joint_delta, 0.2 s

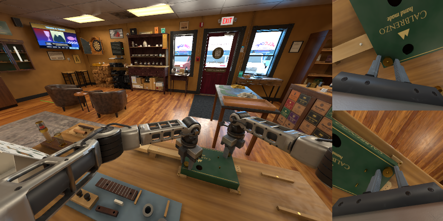R joints 79 23 -88 46 -96 82 -18, 596 -224 62, -1 0 -100, 66 -75 0, 35. L joints 75 5 -85 65 -105 87 19, 498 -13 63, 0 -1 -100, -66 -75 1, 35. Torso joints 471. Base. Camera 130 17 515, 88 16 -44, 18 -98 0

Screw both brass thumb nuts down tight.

R501506497507505494221500 L482499530499475516778500 B500500500
